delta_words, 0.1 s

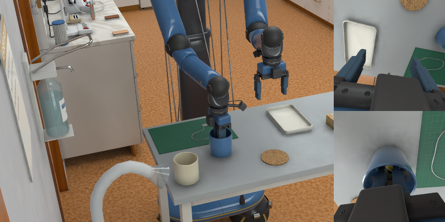R 120 1013 1621, 0 100 0, -35 0 94, 17. L 322 880 1719, 0 100 0, -96 0 -27, 94. Base. Camera 1066, -4 47 88, 100 8 0

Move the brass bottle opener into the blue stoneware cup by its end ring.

R tipaway 0 L right 0 B500500500
